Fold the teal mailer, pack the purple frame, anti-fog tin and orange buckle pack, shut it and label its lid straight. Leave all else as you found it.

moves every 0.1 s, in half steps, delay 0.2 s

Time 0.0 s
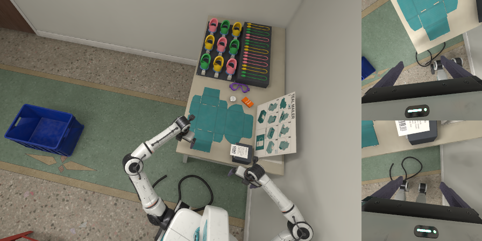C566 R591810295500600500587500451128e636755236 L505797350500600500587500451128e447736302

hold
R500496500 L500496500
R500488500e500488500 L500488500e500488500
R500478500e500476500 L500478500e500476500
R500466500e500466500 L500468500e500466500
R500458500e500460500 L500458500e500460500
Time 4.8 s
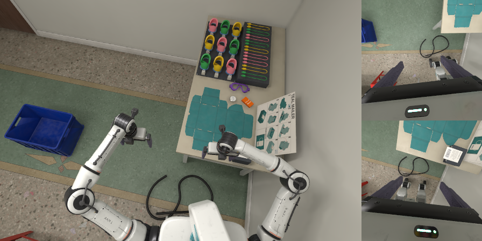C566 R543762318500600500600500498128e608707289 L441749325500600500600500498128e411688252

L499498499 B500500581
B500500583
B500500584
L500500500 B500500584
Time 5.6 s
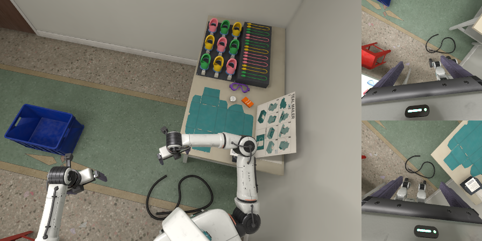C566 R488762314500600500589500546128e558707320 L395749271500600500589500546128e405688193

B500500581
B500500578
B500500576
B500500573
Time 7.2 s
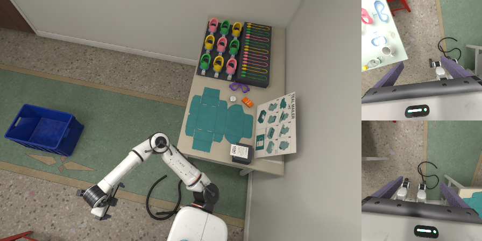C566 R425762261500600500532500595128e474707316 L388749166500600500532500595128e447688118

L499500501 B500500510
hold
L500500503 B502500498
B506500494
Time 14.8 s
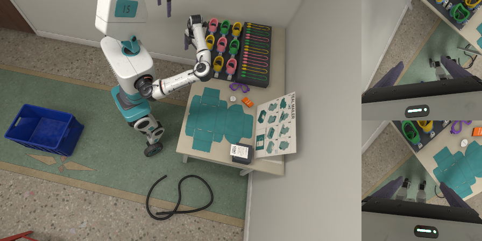C566 R523762479500600500546500411128e526707402 L480749572500600500546500411128e410688564

B500500419
B500500421
B500500423
B500500427
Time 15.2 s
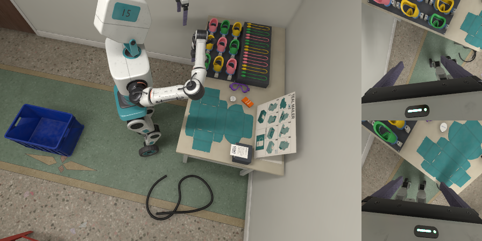C566 R528762452500600500523500403128e512707376 L510749553500600500523500403128e439688562

B500500431
B500500435
B500500440
B500500446
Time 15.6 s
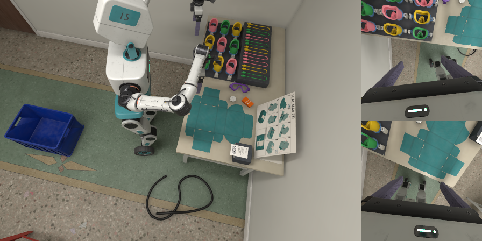C566 R526762428500600500501500400128e494707358 L531749530500600500501500400128e463688555

R499500501 L500500503 B500500452
B500500458
B500500465
R501500501 L499500501 B500500473
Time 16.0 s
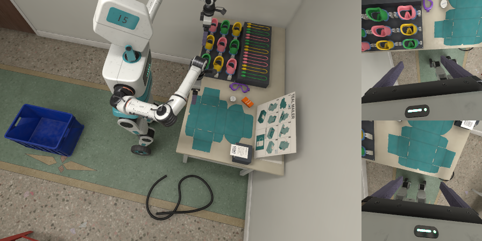C566 R522762411500600500485500401128e480707347 L543749511500600500485500401128e479688547

B500500480
B500500488
R500500503 L500500503 B500500495
hold
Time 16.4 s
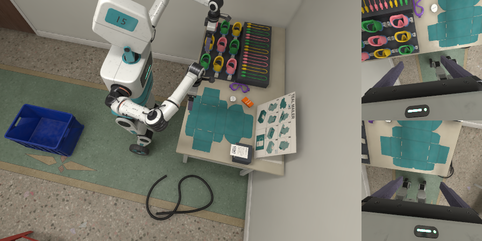C566 R519762403500600500477500403128e474707344 L547749501500600500477500403128e485688543

hold
hold
hold
hold
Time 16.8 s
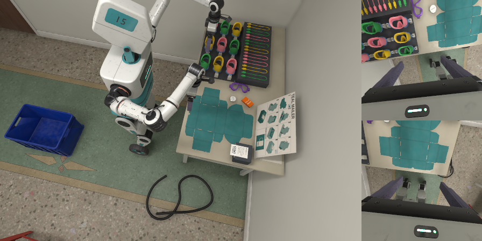C566 R519762403500600500477500403128e474707344 L547749501500600500477500403128e485688543

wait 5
R499500501
R496502507504504501500
R491506517510508504500
R489508525513510507500
R483508534517514511500e500508494
R479508544523520514500e499506493
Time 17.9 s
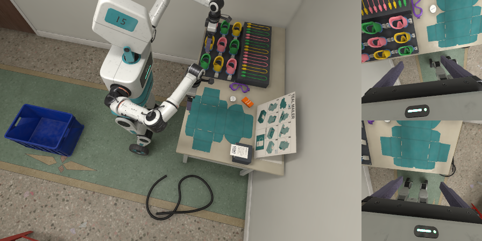C566 R517763405498600505473504404128e474709343 L547749501500600500477500403128e485688543

R474506551525524517500e499510490
R472502559530528521500e497512489
R470496566532534527500e499518487
R469488571535540533500e499522484
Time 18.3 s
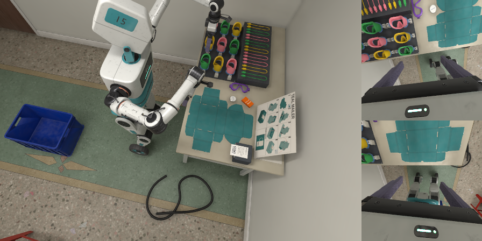C566 R513765416489597523457516411128e474710341 L547749501500600500477500403128e485688543

R469476576538544538500e497524483
R473464578539548545500e497526483
R480452576541550555500e497526483
R491440574541554564500e496528482
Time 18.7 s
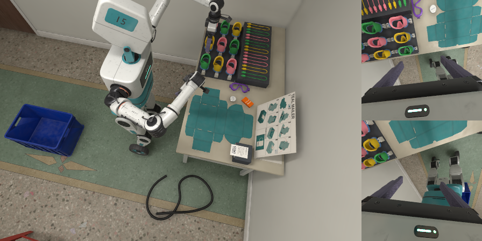C566 R506761432477582553427522435128e473715338 L547749501500600500477500403128e485688543

R504430566539558571500e494530480
R520422557541560581500e493532479
R540416543539560591500e493536479
R561420527539558599500e492536480
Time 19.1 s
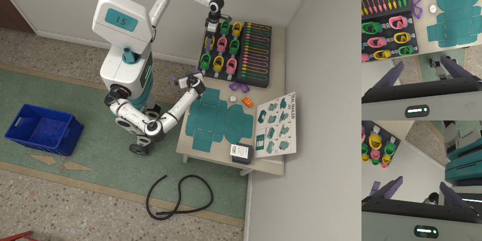C566 R505747447474548584404491475128e472721334 L547749501500600500477500403128e485688543

R582426509541558606500e489532480
R600442490541556615500e487536479
R613462469544552620500e486540477
R623490451546550626500e484540479
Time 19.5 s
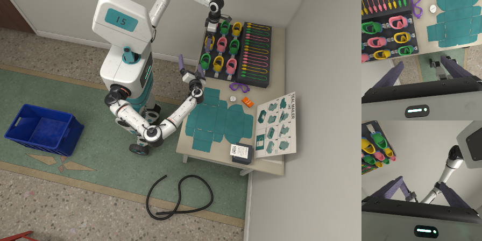C566 R520730452496507600433426502128e470728330 L547749501500600500477500403128e485688543

R627522435548548633500e483538480
R625556424551546636500e482536482
R610592415553546636500e479532482 Le499498499
R591628410553548639500e479532482
